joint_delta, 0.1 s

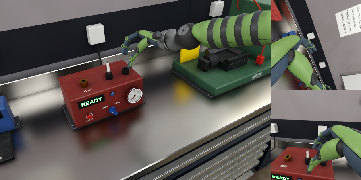R joints -27 27 -16 87 32 3 -11, 802 -64 285, 42 51 -75, 90 -17 39, 52, tips 15 8 146, 23 74 144, 6 75 144. L joints 31 -7 -5 104 81 57 -5, 561 436 448, 50 -86 11, -85 -46 25, 118, tips 15 27 141, 23 -110 144, 6 -110 144. Torso joints 416. Camera 166 280 649, 70 -41 -58, -52 -85 -2

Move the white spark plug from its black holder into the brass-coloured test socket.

R550593516354490606484501t500500500i500500500m500500500 L500500500500500501500500
